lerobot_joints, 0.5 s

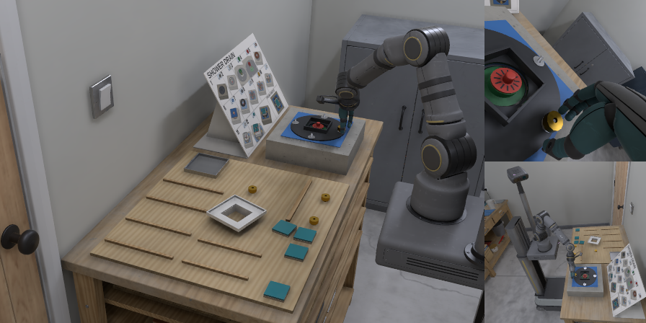R joints 43 23 5 111 -59 37 99, 371 -341 95, 0 0 -100, -2 -100 0, 38, tips 13 14 105, 18 64 105, 4 64 105. Torso joints 584. Base. Camera 91 1360 947, 30 -81 -50, -94 -35 2
{"j1.pos": 42.6, "j2.pos": 22.8, "j3.pos": 5.2, "j4.pos": 111.0, "j5.pos": -58.6, "j6.pos": 36.7, "j7.pos": 98.5, "grip.pos": 47, "thumb_x.pos": 13.0, "thumb_y.pos": 13.8, "thumb_z.pos": 104.7, "index_x.pos": 18.0, "index_y.pos": 64.0, "index_z.pos": 105.4, "middle_x.pos": 3.6, "middle_y.pos": 64.5, "middle_z.pos": 105.3, "t1.pos": 583.6, "forward.pos": 0.0, "left.pos": 0.0, "turn_left.pos": 0.0}

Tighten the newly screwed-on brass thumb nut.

{"j1.pos": 41.9, "j2.pos": 24.3, "j3.pos": 5.5, "j4.pos": 108.7, "j5.pos": -58.0, "j6.pos": 37.7, "j7.pos": 98.3, "grip.pos": 26, "thumb_x.pos": 13.1, "thumb_y.pos": 22.6, "thumb_z.pos": 104.7, "index_x.pos": 18.0, "index_y.pos": 54.6, "index_z.pos": 105.4, "middle_x.pos": 3.6, "middle_y.pos": 55.1, "middle_z.pos": 105.3, "t1.pos": 583.6, "forward.pos": -0.1, "left.pos": 0.1, "turn_left.pos": 0.0}
